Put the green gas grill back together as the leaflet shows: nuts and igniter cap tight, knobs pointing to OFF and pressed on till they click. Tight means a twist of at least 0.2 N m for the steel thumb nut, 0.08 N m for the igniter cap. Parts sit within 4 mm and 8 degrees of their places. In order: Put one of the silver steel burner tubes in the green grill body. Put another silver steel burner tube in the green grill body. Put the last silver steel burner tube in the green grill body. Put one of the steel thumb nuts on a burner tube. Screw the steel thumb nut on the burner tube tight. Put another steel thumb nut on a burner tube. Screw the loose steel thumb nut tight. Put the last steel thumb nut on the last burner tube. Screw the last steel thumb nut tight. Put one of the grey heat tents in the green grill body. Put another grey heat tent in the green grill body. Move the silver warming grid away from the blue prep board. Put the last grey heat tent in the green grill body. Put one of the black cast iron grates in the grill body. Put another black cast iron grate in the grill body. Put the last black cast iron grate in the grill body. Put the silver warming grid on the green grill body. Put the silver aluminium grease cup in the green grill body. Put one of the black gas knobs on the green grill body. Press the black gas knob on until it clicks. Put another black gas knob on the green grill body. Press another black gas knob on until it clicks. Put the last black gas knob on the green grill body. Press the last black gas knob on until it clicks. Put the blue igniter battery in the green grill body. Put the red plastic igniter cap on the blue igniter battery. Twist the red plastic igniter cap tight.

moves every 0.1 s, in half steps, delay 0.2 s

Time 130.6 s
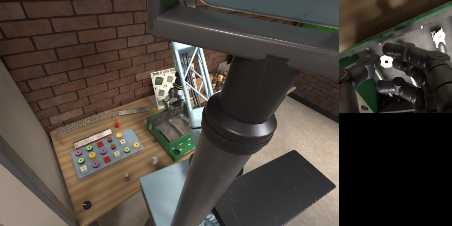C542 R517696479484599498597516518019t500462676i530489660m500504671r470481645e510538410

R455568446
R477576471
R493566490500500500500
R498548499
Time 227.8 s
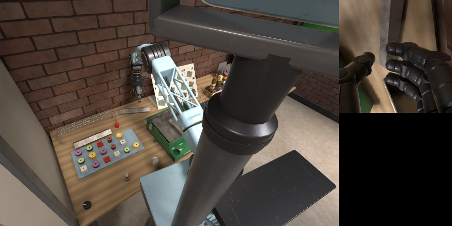C542 R455703518504599486472514595021t500450683i530494665m500494665r470494665e491583432

hold
Rt500503498
Rt500494496
Rt500478498
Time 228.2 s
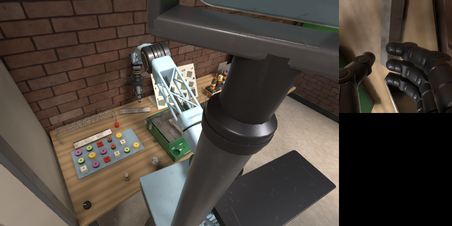C542 R455703518504599486472515595021t500450683i530494665m500494666r470494665e491583432

Rt500478498
Rt500482498
Rt500485497
Rt500488498
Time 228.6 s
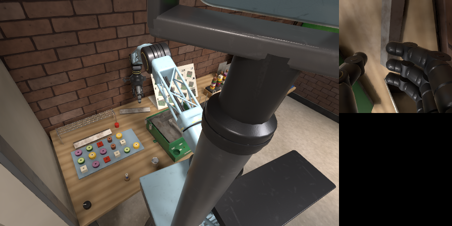C542 R455703518505599486472515595038t500433680i530494665m500494666r470494665e491583432

Rt500491498
Rt500492499
Rt500493499
Rt500494499
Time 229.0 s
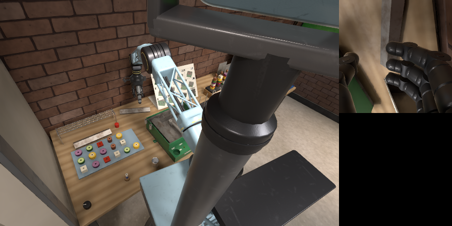C542 R455703518505599486472515595051t500420678i530494665m500494666r470494665e491583432

Rt500493498
R499500498500498500500t500493498
R499502496500484500500
R500504492500466500500
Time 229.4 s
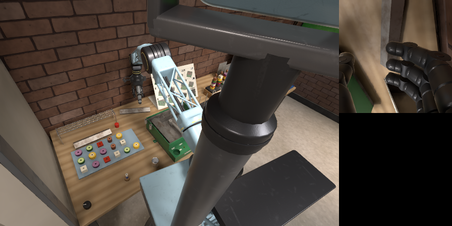C542 R455703518505599486472515595059t500412676i530494665m500494666r470494665e491583432

R498506486500450500500
R497506482500436500500
R496508480500428500500
R496510478500424500500
